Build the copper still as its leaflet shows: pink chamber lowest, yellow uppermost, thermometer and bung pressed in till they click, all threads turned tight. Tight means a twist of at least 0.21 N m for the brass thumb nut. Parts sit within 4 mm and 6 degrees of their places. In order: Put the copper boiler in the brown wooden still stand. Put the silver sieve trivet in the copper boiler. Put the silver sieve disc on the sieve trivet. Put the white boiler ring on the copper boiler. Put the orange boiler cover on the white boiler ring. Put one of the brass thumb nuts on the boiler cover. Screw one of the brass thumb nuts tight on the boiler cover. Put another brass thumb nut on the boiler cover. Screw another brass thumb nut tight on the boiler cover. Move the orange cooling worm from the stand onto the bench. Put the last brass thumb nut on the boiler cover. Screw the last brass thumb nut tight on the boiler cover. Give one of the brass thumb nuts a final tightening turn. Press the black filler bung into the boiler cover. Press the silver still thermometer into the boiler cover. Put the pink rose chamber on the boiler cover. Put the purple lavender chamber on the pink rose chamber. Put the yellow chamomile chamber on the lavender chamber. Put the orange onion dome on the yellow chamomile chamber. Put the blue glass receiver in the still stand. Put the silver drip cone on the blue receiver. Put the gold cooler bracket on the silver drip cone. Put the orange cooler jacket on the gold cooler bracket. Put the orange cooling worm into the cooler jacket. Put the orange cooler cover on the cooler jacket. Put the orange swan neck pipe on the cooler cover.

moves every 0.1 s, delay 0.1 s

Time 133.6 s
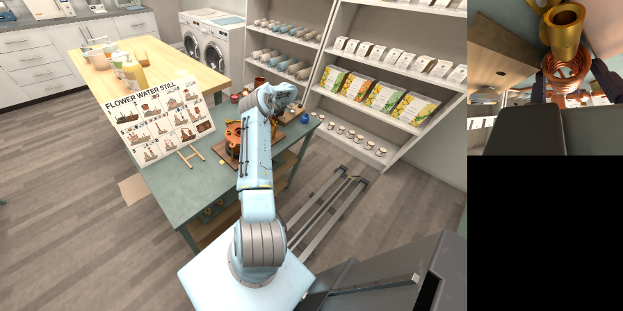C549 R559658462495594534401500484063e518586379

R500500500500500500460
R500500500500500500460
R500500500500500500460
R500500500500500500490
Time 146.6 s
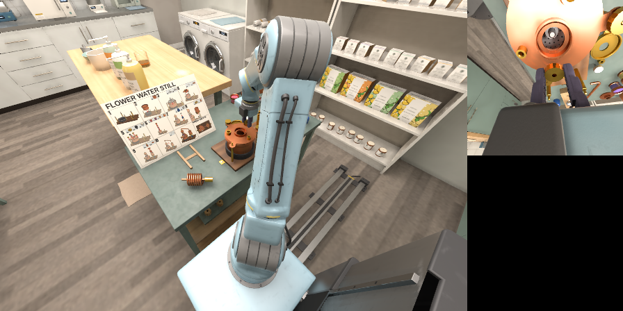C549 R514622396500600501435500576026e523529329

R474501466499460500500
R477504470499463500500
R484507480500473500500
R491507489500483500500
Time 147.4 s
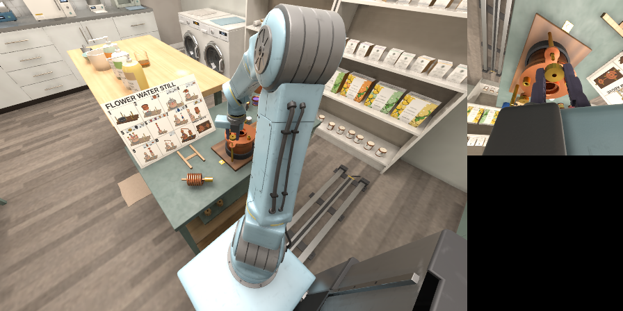C549 R502625380499600500401499516026e520524318

hold
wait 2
R500503497500500499500
R499507494
R499509495
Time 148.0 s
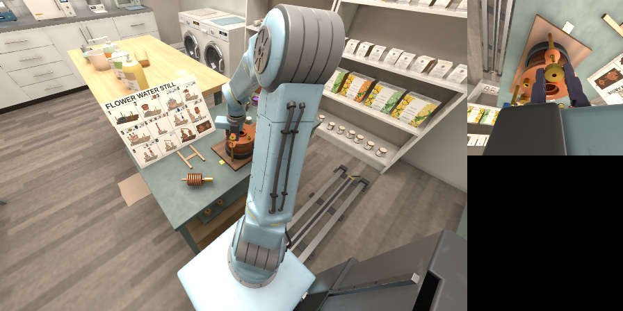C549 R502626379500600500401500516026e520524318

R499509499
R500508500
R501509501
hold
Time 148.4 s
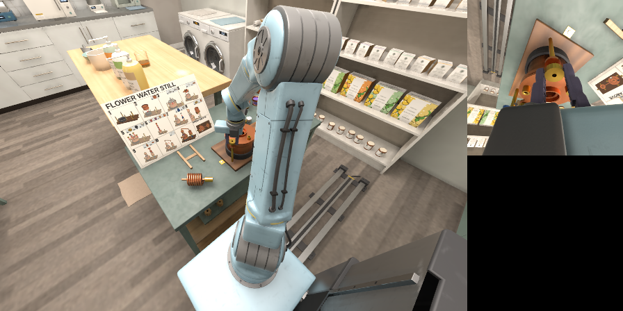C549 R501629379500600500401500516026e520524320

hold
R501501501
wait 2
R501501500500514499500
R500501498500529499500
R499501497501540500500
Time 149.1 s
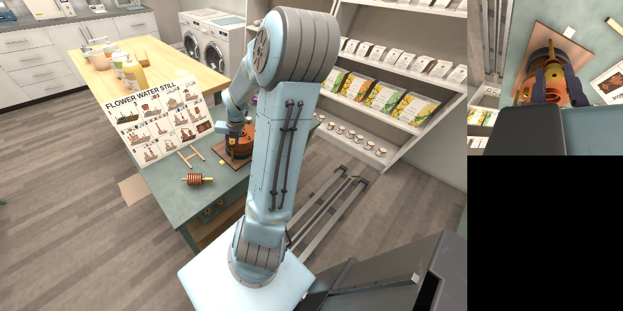C549 R501630378500600499403500524026e520525320

R498501496501547500500
R497501497500551500500
R496501497500552500500
R496501498500552500500
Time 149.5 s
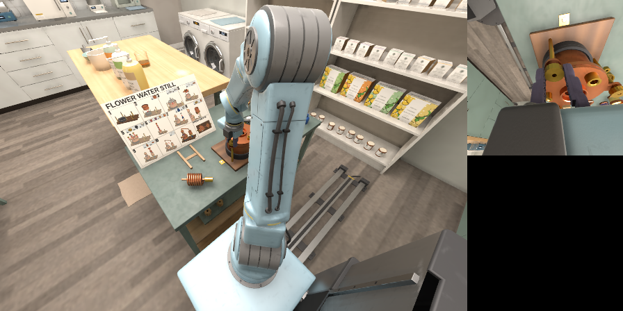C549 R500630377500600500439500579026e516524318

R496501499500551500500
R495501500500552500500
R495501501500552500500
R496501502500551500500
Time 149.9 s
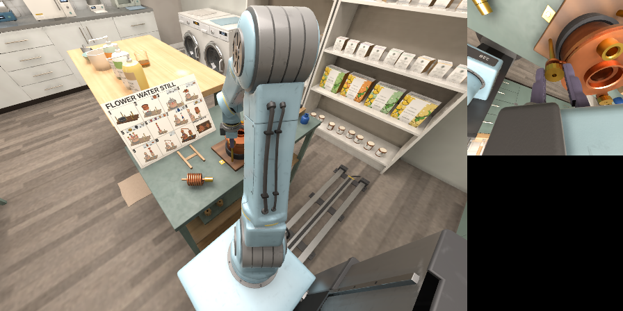C549 R497630376500600500512500599026e512524318

R496501503500551500500
R496501504500553500500
R497501505500554500500
R498501506500554500500
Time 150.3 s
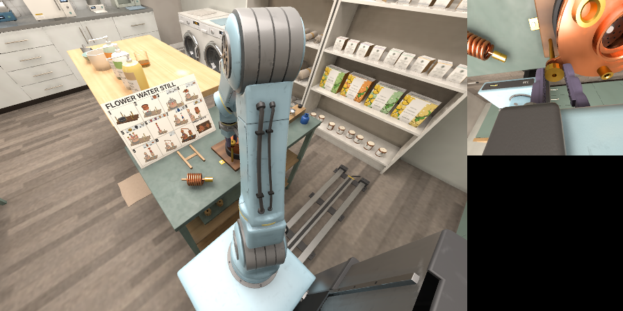C549 R495630377500600500579500562026e508524318

R499501506500554500500
R500501506501554500500
R502501506501554500500
R503501506500554500500
